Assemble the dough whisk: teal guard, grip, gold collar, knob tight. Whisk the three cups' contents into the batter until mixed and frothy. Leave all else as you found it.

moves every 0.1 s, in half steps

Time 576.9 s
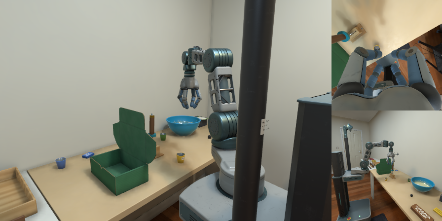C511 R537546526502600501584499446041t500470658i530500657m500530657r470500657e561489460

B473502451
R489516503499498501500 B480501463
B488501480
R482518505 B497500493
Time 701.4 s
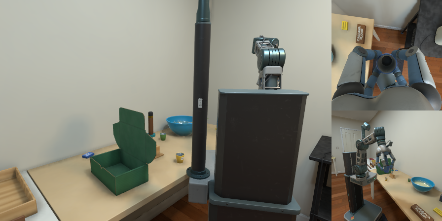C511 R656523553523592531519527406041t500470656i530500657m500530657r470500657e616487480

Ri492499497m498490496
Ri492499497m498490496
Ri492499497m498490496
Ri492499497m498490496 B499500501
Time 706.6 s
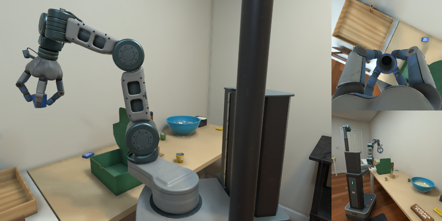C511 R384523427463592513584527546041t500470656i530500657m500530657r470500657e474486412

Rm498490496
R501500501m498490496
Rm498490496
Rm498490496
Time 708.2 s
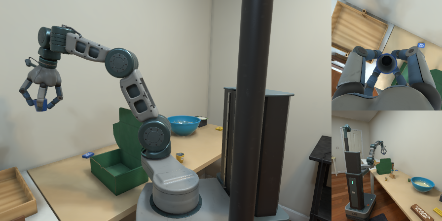C511 R373532446464592514585527545041t500470656i530500657m500530657r470500657e466492422

R470586598m498490496
R477598590499500504500m498490496
R483608584499504504500m498490496
R487610580499510504500m498490496
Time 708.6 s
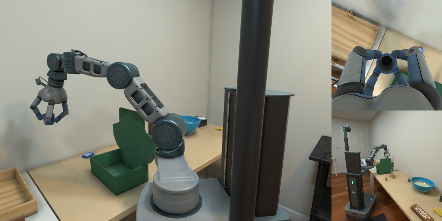C511 R368552465463592514586528543041t500470656i530500657m500530657r470500657e463502435

R486614574500514503500m498490496
R486616571500518503500m498490496
R488618570501520501500m498490496
R486620566500522500500m498490496
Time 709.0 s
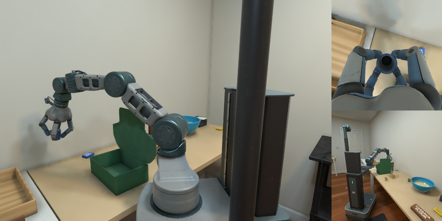C511 R365576480465592519591528532041t500470656i530500657m500530657r470500657e458510441

R483622560500524500500m498490496e440572524
R481622556500522500500m498490496e437580524
R484614545501518501500m498490496
R487602529501512501500m498490496
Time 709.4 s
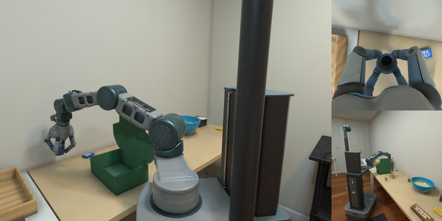C511 R361600490469592523594527518041t500470656i530500657m500530657r470500657e449523446

R492584515m498490496
R500568506m498490496
R503556500m498490496
R504550498m498490497r511500496
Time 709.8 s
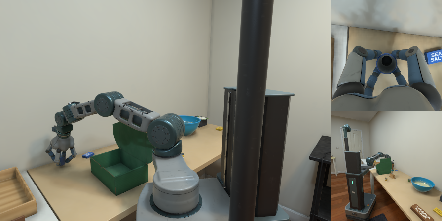C511 R360614491469592524595527517041t500470656i530500657m500530657r470500657e445530448

R501534499t500503499i496500499m499495498r505500498
R503516500t500499500i501500500m500501500r499500500
Rt500497500i503500500m500502500r498500500
Rt500496500i504500500m500504500r496500500
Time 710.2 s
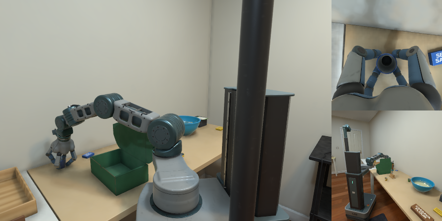C511 R360617491469592524595528517045t500468656i532500657m500532657r468500657e444532448

Rt500490500i510500500m500511500r490500500
Rt500491501r490500500
hold
Ri503500500
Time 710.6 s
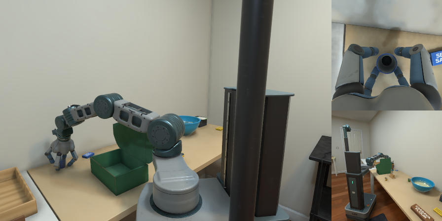C511 R360617491469592524595528517064t500458657i541500657m500541657r459500657e444532448

hold
Rm500502500
hold
hold
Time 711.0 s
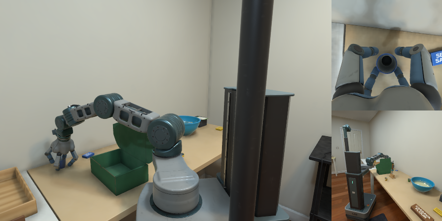C511 R360617491469592524595528517065t500458657i542500657m500542657r458500657e444532448

Rm500502501r499500501
hold
R506500500
R508500500
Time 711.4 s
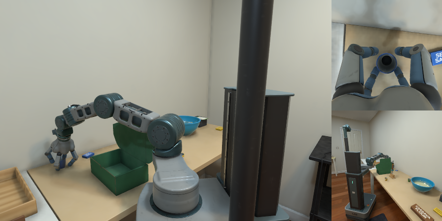C511 R360616491469592524595527517066t500458657i542500657m500543658r458500658e445532448

R508500500
hold
Rm500499500
hold
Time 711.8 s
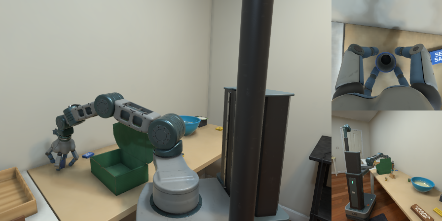C511 R361616491469592524595527517066t500458657i542500657m500543658r457500658e445532448

hold
R503474500e493500496
R503444500e497488494
R504420498e502478491
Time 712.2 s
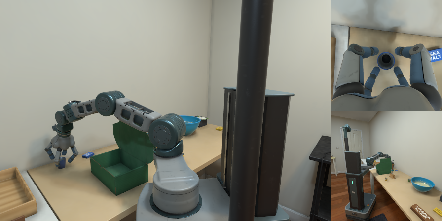C511 R361609491469592524594528517065t500458657i542500657m500543658r457500658e446530448

R505412491500498503500
R513408465502490504500
R521406435505482507500
R524410411508478510500
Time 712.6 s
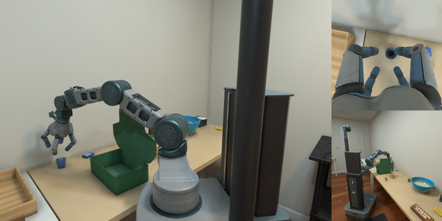C511 R363589482463590523591531526065t500458657i542500657m500543658r457500658e454518443

R525414401506476511500
R522416396506472511500
R522414396505470513500e556458459
R519412396505470515500
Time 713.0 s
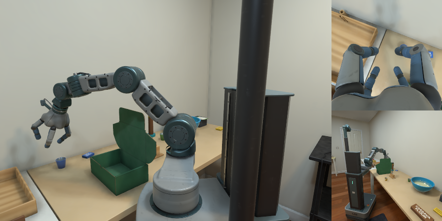C511 R367571460450585519581537545065t500458657i542500657m500543658r457500658e469506434

R518410400505470515500
R514410402504470517500
R511408405502470518500
R511408405502472518500
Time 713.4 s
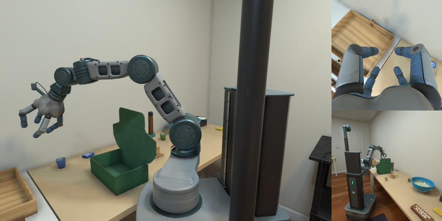C511 R369551440436577510564545562065t500458657i542500657m500543658r457500658e483497427

R513408403502474518500
R511410399501476517500e525488479
R511412402499478516500
R513420406498480514500
